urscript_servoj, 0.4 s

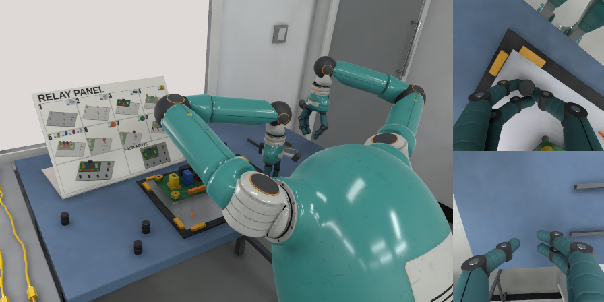R joints 107 98 -52 120 112 -102 53, 414 -310 117, 0 1 -100, 100 -1 0, 24, tips 0 -21 145, 12 20 146, -12 20 146. L joints 131 36 -77 119 103 -84 52, 329 -43 31, 1 -1 -100, -51 86 -1, 0, tips 0 10 143, 12 -16 147, -12 3 140. Torso joints 351. Base. Camera -335 650 623, 70 -55 -46, -58 -81 8
servoj([1.8611, 1.7078, -0.9080, 2.0882, 1.9590, -1.7753, 0.9269]) # right
rq_move(207) # right
set_thumb([0.000, -0.021, 0.145]) # right
set_index([0.012, 0.020, 0.146]) # right
set_middle([-0.012, 0.020, 0.146]) # right
servoj([2.2824, 0.6336, -1.3462, 2.0798, 1.7934, -1.4738, 0.9058]) # left
rq_move(255) # left
set_thumb([0.000, 0.010, 0.143]) # left
set_index([0.012, -0.016, 0.147]) # left
set_middle([-0.012, 0.003, 0.140]) # left
set_torso([0.351])
set_base([0.000, 0.000, 0.0000])

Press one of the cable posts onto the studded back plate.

servoj([1.8605, 1.7074, -0.9086, 2.0857, 1.9580, -1.7752, 0.9245]) # right
servoj([2.2747, 0.6302, -1.3540, 2.0779, 1.7820, -1.4686, 0.9044]) # left
set_thumb([0.000, -0.009, 0.134]) # left
set_index([0.012, 0.007, 0.138]) # left
set_middle([-0.012, 0.005, 0.139]) # left
set_base([0.000, 0.000, 0.0001])
